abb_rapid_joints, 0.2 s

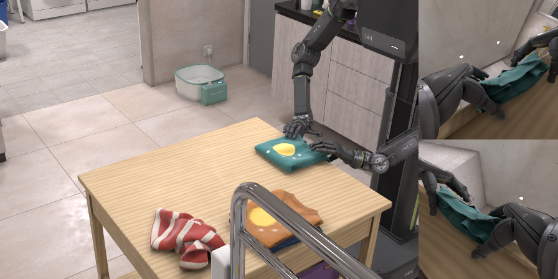R joints 14 33 -72 77 -128 -53 162, 439 -55 811, 73 54 -41, 33 24 91, 80, tips 13 -7 104, 18 85 105, 3 86 105, -10 86 102, -23 85 87. L joints -14 5 -12 81 -30 42 30, 437 62 821, 76 -50 -41, -34 22 -91, 80, tips 13 7 104, 18 -86 105, 3 -86 105, -11 -86 102, -24 -85 87. Torso joints 791. Base. Camera 1544 1182 1776, -45 -74 -50, -85 52 -1
T_ROB_R: MoveAbsJ [14.5,32.9,-72.1,76.8,-127.7,-52.6,161.7], vmax, fine, tool0;
T_ROB_R: g_MoveTo 79.7;
T_ROB_R: Set_thumb [12.7,-6.9,104.1];
T_ROB_R: Set_index [17.7,85.3,105.2];
T_ROB_R: Set_middle [3.2,85.5,104.9];
T_ROB_R: Set_ring [-10.2,86.0,101.7];
T_ROB_R: Set_little [-23.1,84.5,87.2];
T_ROB_L: MoveAbsJ [-13.7,5.3,-11.5,81.0,-30.2,42.5,30.5], vmax, fine, tool0;
T_ROB_L: g_MoveTo 80.4;
T_ROB_L: Set_thumb [12.6,7.2,104.1];
T_ROB_L: Set_index [17.8,-85.6,105.4];
T_ROB_L: Set_middle [3.4,-85.8,105.4];
T_ROB_L: Set_ring [-10.6,-85.8,102.1];
T_ROB_L: Set_little [-23.6,-84.8,87.5];
Set_torso [791.3];
Set_base [0.0,0.0,0.0];

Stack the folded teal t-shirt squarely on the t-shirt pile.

T_ROB_R: MoveAbsJ [14.4,33.6,-71.7,78.3,-127.2,-51.8,161.0], vmax, fine, tool0;
T_ROB_R: g_MoveTo 71.6;
T_ROB_R: Set_thumb [12.7,-2.5,105.1];
T_ROB_R: Set_index [17.7,83.1,105.7];
T_ROB_R: Set_middle [3.3,82.9,105.4];
T_ROB_R: Set_ring [-10.2,81.5,101.8];
T_ROB_R: Set_little [-23.2,81.0,89.2];
T_ROB_L: MoveAbsJ [-13.7,5.3,-11.5,81.1,-30.2,42.4,30.5], vmax, fine, tool0;
T_ROB_L: g_MoveTo 74.6;
T_ROB_L: Set_thumb [12.6,1.8,105.7];
T_ROB_L: Set_index [17.8,-81.7,106.2];
T_ROB_L: Set_middle [3.4,-84.3,105.4];
T_ROB_L: Set_ring [-10.6,-81.0,102.2];
T_ROB_L: Set_little [-23.6,-81.0,89.4];
